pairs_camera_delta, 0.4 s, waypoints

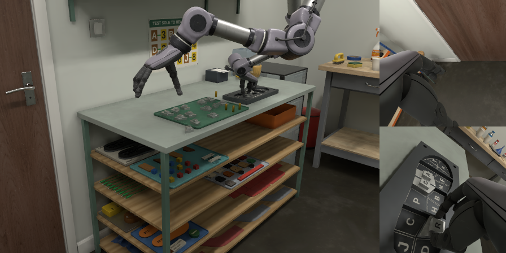R 321 -185 1933, 3 93 37, 81 -24 54, 15, tips 14 23 124, 22 62 125, 5 45 63, -12 42 56, -28 40 51. L -88 -101 998, -1 94 35, 100 -1 5, 96, tips 15 12 123, 26 -105 124, 5 -106 125, -16 -106 122, -40 -102 103. Base. Camera 1389, 1 -94 -35

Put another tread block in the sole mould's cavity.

R: position x=+1 y=-3 z=-1 rotation rx=-0.1 ry=+0.0 rz=+0.0 grip=+1 thumb thumb_x=+1 thumb_y=+2 thumb_z=+0 index index_x=+0 index_y=+4 index_z=+1 middle middle_x=+0 middle_y=+0 middle_z=+1 ring ring_x=+0 ring_y=+0 ring_z=+1 little little_x=+0 little_y=+0 little_z=+1 | L: position x=+0 y=+0 z=+0
